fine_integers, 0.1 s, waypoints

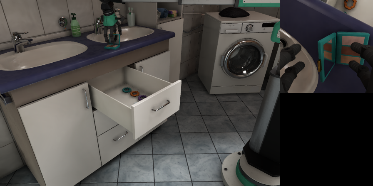R 474 -866 361, -25 -13 -96, 86 42 -28, 85, tips 18 -51 146, 18 50 146, -18 50 146, -18 -50 146. Camera 1246 145 688, -60 -63 -49, -71 70 -3
47413,-86554,36136,-15665,-25213,3640,8475,1842,-5085,14646,1842,4990,14645,-1842,4990,14645,-1842,-4986,14646

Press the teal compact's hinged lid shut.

48015,-86234,36134,-15677,-25235,3573,8508,1842,-5093,14642,1842,5025,14644,-1842,5025,14643,-1842,-5021,14645
